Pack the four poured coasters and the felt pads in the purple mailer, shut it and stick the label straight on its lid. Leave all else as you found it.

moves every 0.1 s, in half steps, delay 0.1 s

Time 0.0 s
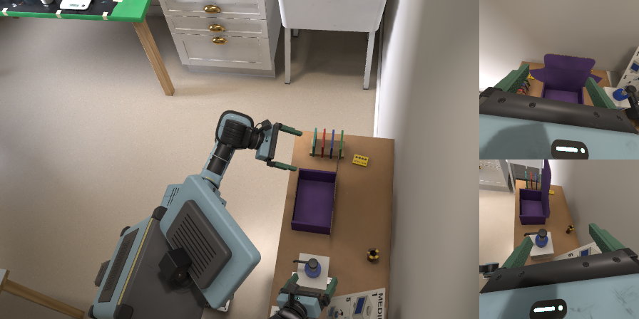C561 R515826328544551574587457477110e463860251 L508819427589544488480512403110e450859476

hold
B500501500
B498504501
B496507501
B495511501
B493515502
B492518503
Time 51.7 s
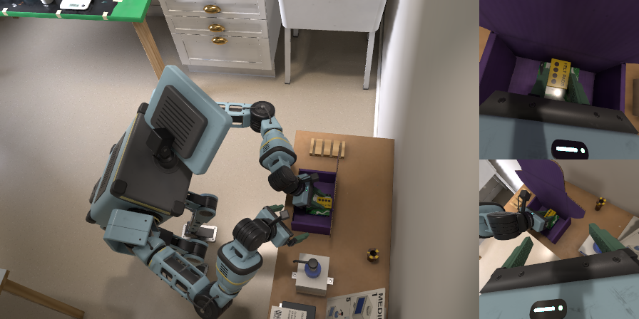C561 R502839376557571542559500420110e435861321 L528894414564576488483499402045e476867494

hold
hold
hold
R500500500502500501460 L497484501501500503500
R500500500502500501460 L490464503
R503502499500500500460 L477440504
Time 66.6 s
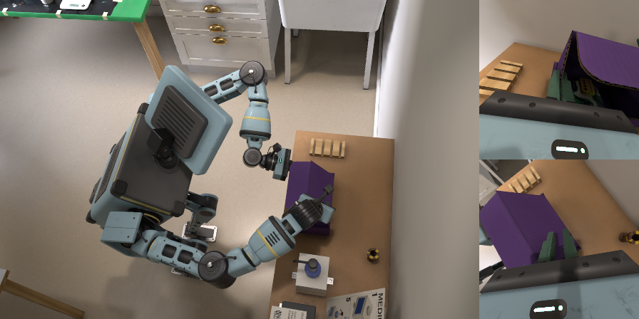C561 R528861402532581550584500446016e444835340 L519878440595525483483499401002e472838521

R486512525
R489510511
hold
hold
hold
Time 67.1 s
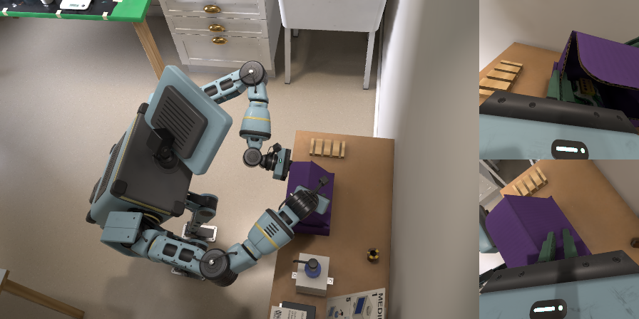C561 R525864408532580550584500446016e444835340 L519878440595525483483499401002e472838521

L500500500500500500500
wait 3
R500500500497500501500 L502500501500500500514
L500500500
L495500502501500503500
L484498503
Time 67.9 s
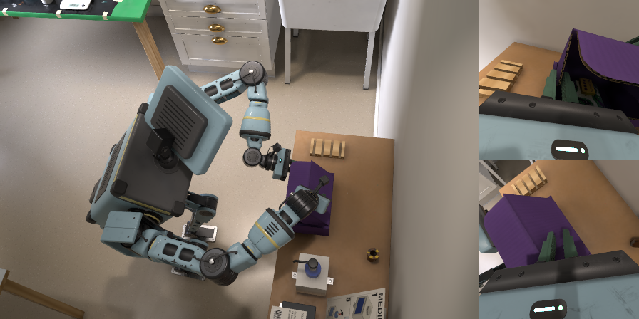C561 R525863408532581549584500446016e444835341 L518878440595525483483499402016e472838522

L464490506
L443484504501500503500e497486497
R500500500 L428476488502502507500e498470478
L423472467502504511500
R498502499 L427468451506508517500
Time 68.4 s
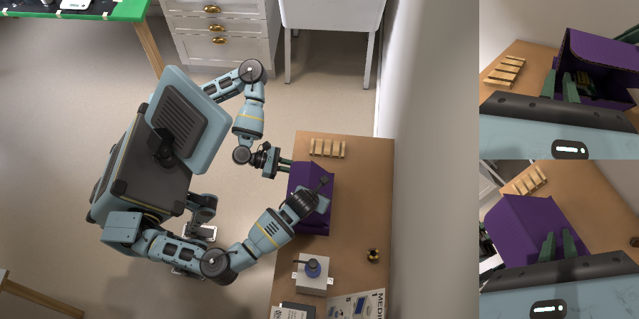C561 R525863408532581549584500446016e444835341 L506875440594528482482499402016e471835521

R496504500 L434466443507514520500
R491506501 L452466441509522522500
R487510501 L473472443508526524500e489470494
R487514501 L493480444506520519500e494478487
R487516501 L505488446504514512500e500490477
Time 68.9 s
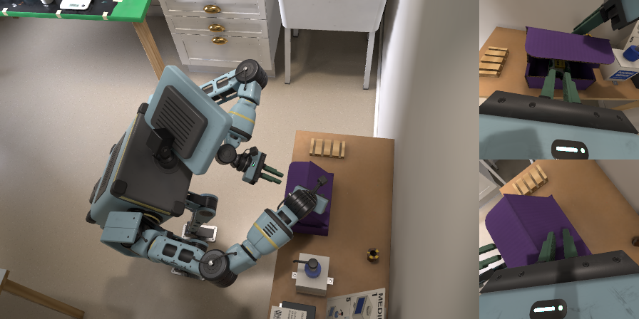C561 R524864408532581549584500446016e444835339 L491867426584546471467501406016e470826513

R489514502 L510494457502508507500e503498475
R491512501 L509498471500506504500e502500484
R494508500 L504500484
hold
L500500500500500500500
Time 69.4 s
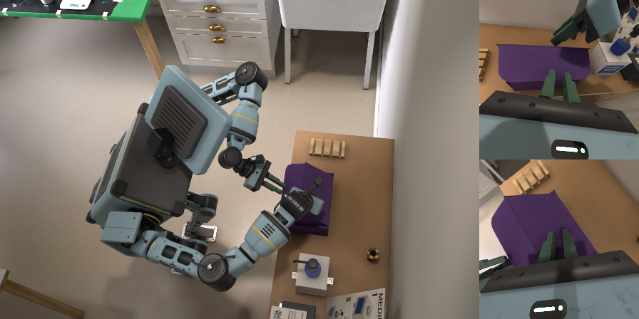C561 R521867409532581549584500446016e443836337 L493865416578553466459500409016e471825508

hold
hold
R498502499499502502500 L502508501
R496500499 L504518501500502500500
R494500500500502500500 L510530502500504500500
R494500500500502500500 L517536500
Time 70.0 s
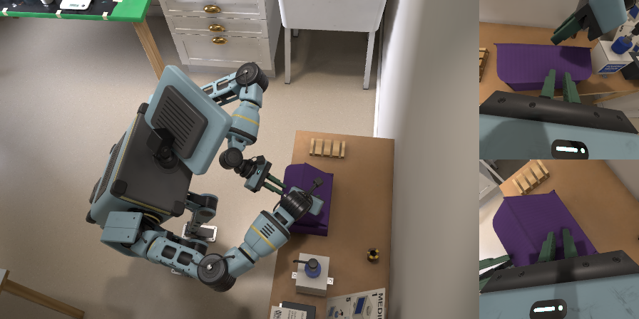C561 R521867409532581549583500444016e442835337 L493867416577553465458500409016e471826508

R496502500500502500500 L524534498
R497502501 L527530497
R496502500 L529526496
R496504500 L531520497e504512501
L525510497e501502503
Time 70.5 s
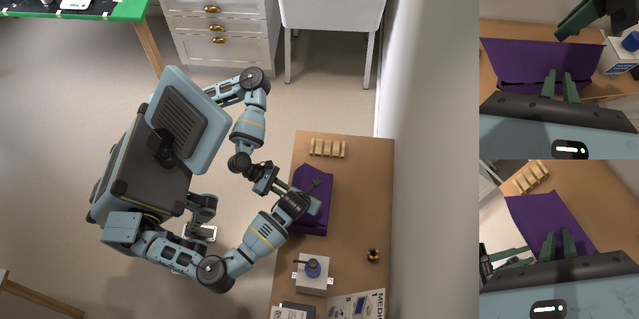C561 R520867409533581548582500443015e442835335 L500876415577553464458500409016e473833509

L518504498500500500500
L511502500
L506500500
hold
hold
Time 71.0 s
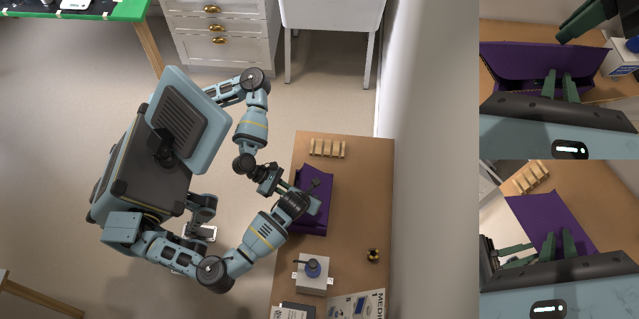C561 R519867409533581548582500443016e442835335 L503877414577553464457500410016e473833509

R496506500 L502502501
R491508501 L497504501500500500500
R487510501499502502500 L495506502500502500500
R485514501 L492508503
R484516503 L491508501
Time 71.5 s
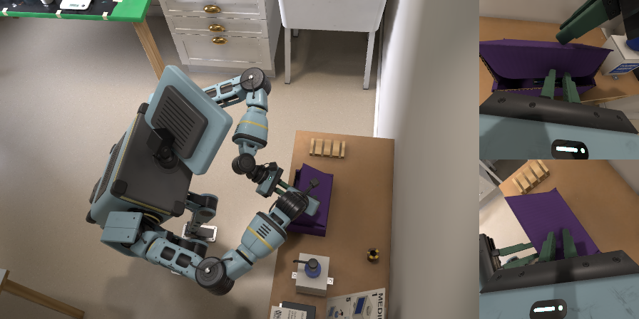C561 R518868409534581548582500442015e441835334 L502878415576553463457500410016e474834509

R487520501499500502500 L491508501
R487522501 L483502504
R484526503 L475498510
R484530503 L470488517
R487532501 L470482523e492480521
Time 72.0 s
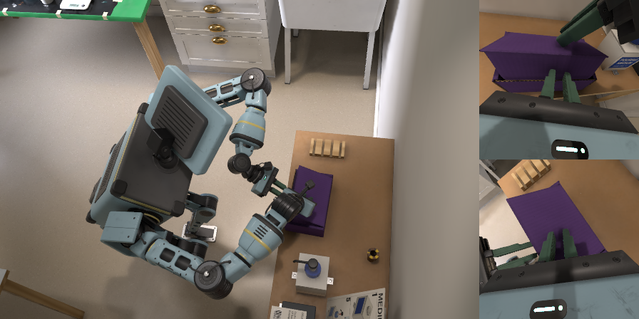C561 R514873410534581548581500442016e440836332 L497880417576553463457500410016e474835510

R489534500 L477476528
R491534501 L489474528
R494534500 L496474526
R496530500 L502474524
R496524499 L503478520
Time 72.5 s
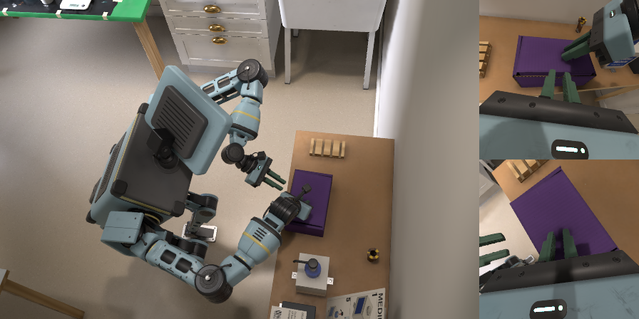C561 R512881410534581548581500442016e439840329 L493873424576553463457500410016e471831517

R498518499 L503486514
L502494507
L501498503
hold
hold
hold
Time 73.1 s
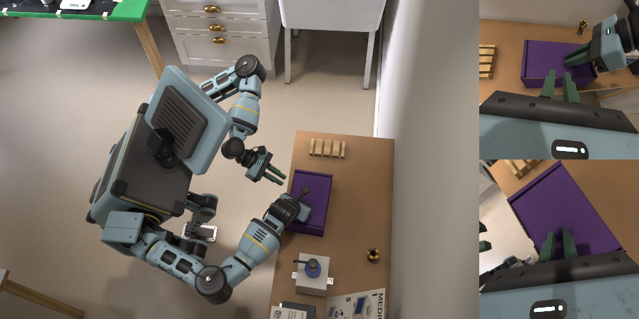C561 R512884410534581548582500442016e439841329 L493870427576553463457500410016e470830521

R500506500
hold
hold
R500508500
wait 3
R497484490499500502512
R491468478498500499500
R479460454489500494500
R462468430481500488500
R452482413475500486500
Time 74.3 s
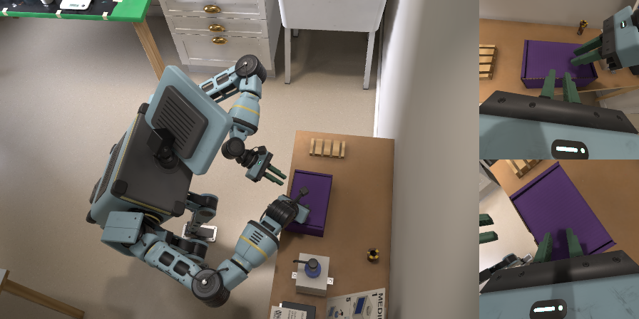C561 R509879405535582545582497442028e436838325 L494870427576553463456500410016e470830521

R446494405472498483500
R450502406472498483500e432482442
R457506411471498485500
R463508417473498486500
R468510420475500486500 L500500500
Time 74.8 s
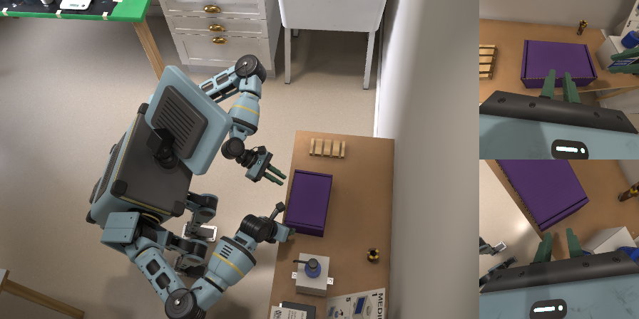C561 R496877381548584524579470447028e419833310 L493870427576553463456500410016e470830521

R473510419477500487500
R474508422477498487500e441506465
R472510421477498487500
R472508421477500487500
R472508421477500487500e439538468
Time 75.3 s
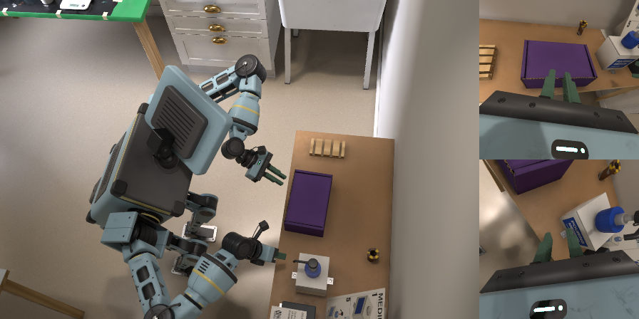C561 R488879359559581507575449457028e403836299 L493870427576553463456500410016e470830521

R472508421478500485500
R472508421476500484500
R471508423475498486500
R471508423477498487500
R472508421477500487500
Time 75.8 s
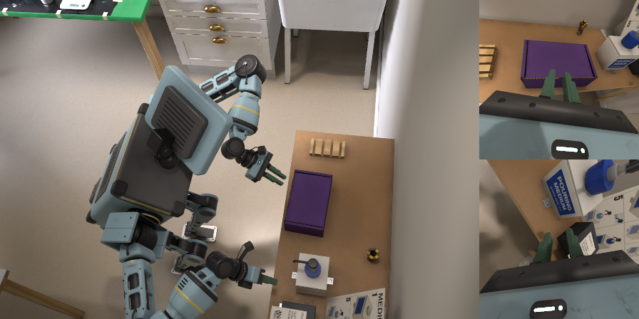C561 R480881337569572490567431471028e384846292 L493870427576553463456500410016e470830521

R472506421478500485500
R474506426478500485500
R478506440483500489500
R484502458488500493500
R492500476493500495500
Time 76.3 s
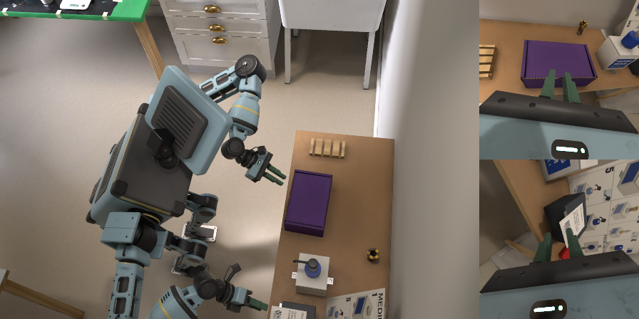C561 R473883317577559477558420486028e364855290 L493870427576553463456500410016e470830521

hold
hold
hold
R510502497
R521504495
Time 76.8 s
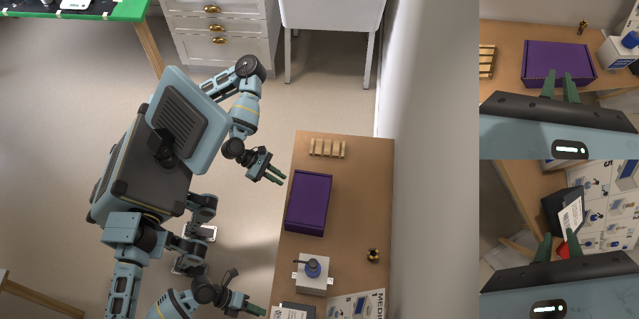C561 R472883314578557475556418488028e361856291 L493870427576553463457500410016e470830521

R530506494
R533506493499498502500
R526504493
R519502494500500500500
R510500495
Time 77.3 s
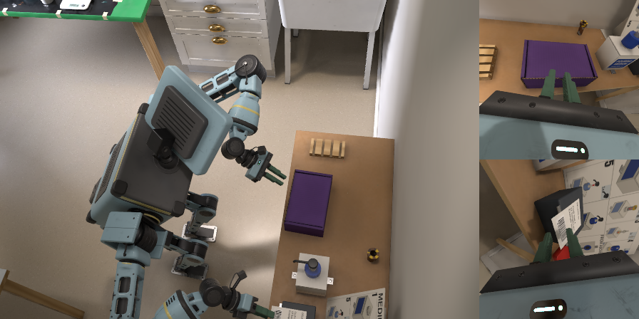C561 R479884312578558476557419489028e368854290 L493870427576553463457500410016e470830521

R503500499
hold
hold
R500500500500500500472
hold
hold
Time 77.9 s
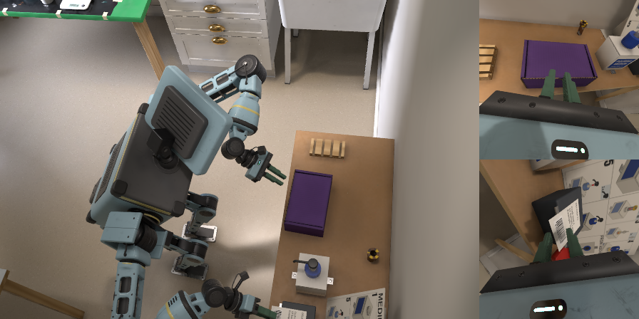C561 R480885312578558476557418489024e369854290 L493870427576553463456500410016e470830521

hold
hold
hold
hold
R507504498 L503502499500502500484
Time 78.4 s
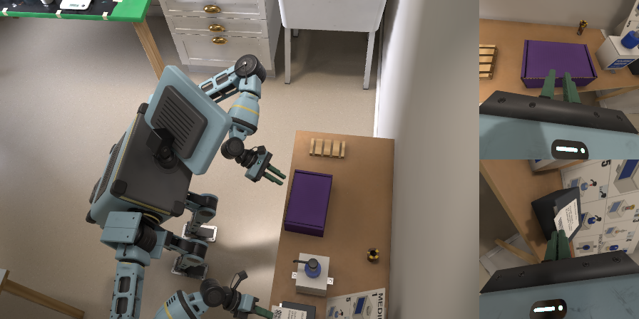C561 R479883312579557476556418489001e368854290 L493870427576553463456500410016e470830521

R510496497
R507482498
R500468500499500504500
R488444504
R477428510499500502500
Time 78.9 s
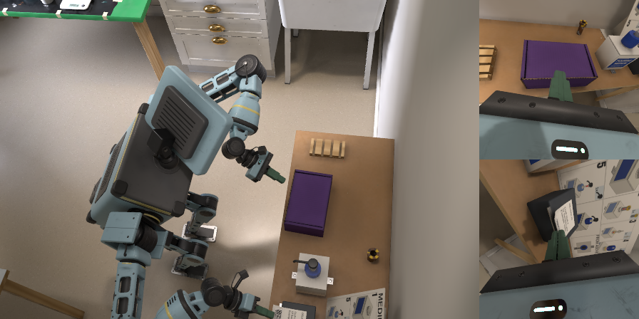C561 R480879312578557475557418489000e369853290 L494871426576553462456500410000e470830521

R471422519500500504500
R473428531500500506500
R488448555501500509500
R504470581502498511500 L504500501502502501500
R514486597503498514500 L521502506503514503500
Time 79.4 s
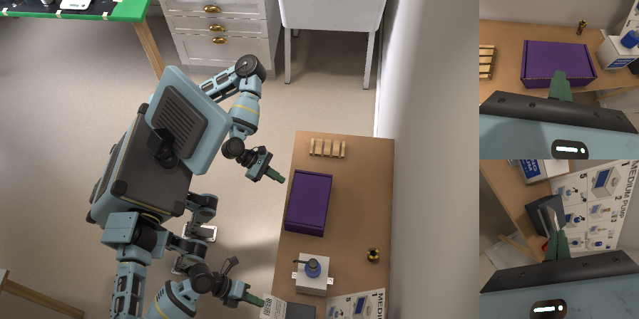C561 R474861320576561476560421489000e372849291 L493870426576553462456500410000e470830521

R518492599503500516500 L540504513507528505500
R519494591502500511500 L552506520511538506500
R516496577502500507500e573462528 L559506520511544506500e469502565
R514496565500500504500e561464530 L561504521510546508500e470490551
R514498559 L556500521508542507500
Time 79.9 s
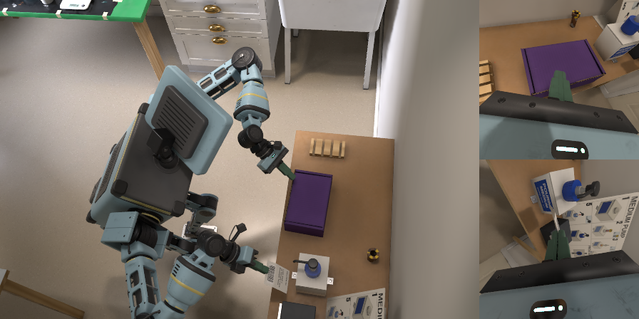C561 R478858344569569478569428487000e396838296 L504872430562559448434503425000e465832535

R514500554 L551502519507538505500
R513500550501500498500 L547504518507536503500
R513500550 L545502517507534503500
R514502552499498497500 L547502518509536505500e519542488
R515500557499500497500 L551506519511538506500e527558478
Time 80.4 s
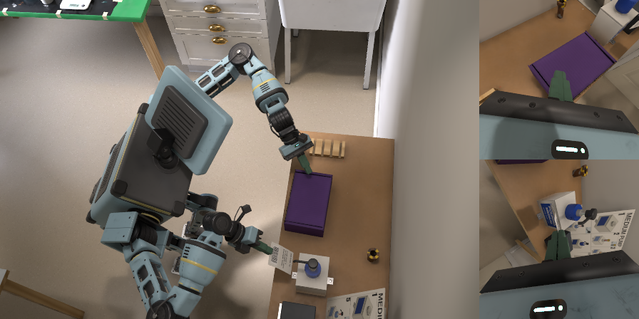C561 R482858359568570478569428487000e410832304 L518872435537566435412504453000e463834539

R515500557499500497500e545478539 L552508520509540505500e532558465
R520500565500500496500e551476547 L550506521509540505500e532544454
R527502581500500494500e563476566 L546504520509538505500
R538506591499502491500 L535504515507530505500
R549506591497502486500 L518502509
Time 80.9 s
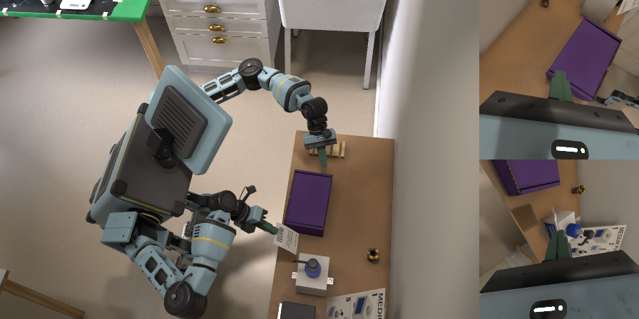C561 R487858377571567477566426488000e424826317 L531873440508572432401500488000e471846529

R553506591496502483500
R556506590496502481500 L500498500501500498500
R557508588498504482500
R557508588498504482500e543500600
R551508579497502484500e529490592
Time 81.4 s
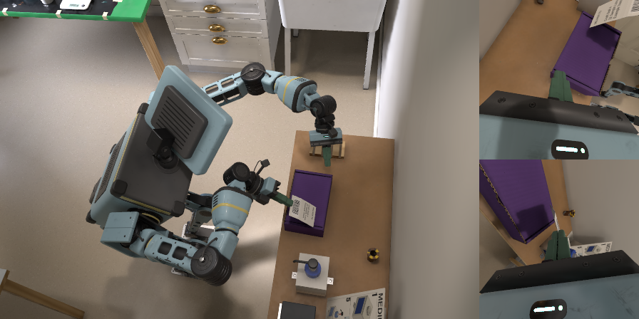C561 R502860402579555473554417488000e441826342 L533873441503573432400500495000e472847525

R539504562496500488500
R524502537498500493500
R511502515
R503500503501500498500 L500500500
hold
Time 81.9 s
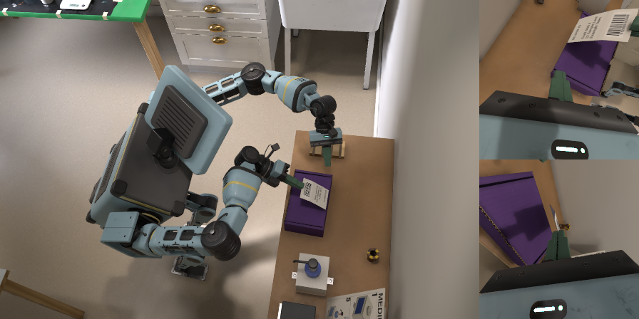C561 R511861416583548470547412489000e447825358 L534873441503573432400500495000e472847525

R500500500
R500504500
R497510503
R493518506500502500500
R492528505
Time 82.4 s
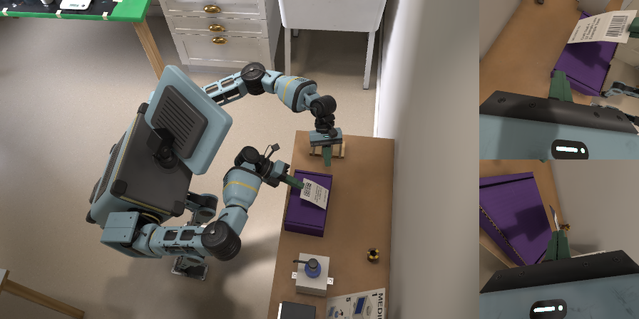C561 R511862416583547471546412489000e447826358 L534873441503573432400500495000e472847525

R490536505
R486536503
R483534504 L498502495
R483532504 L495504485
R486534503 L490512464
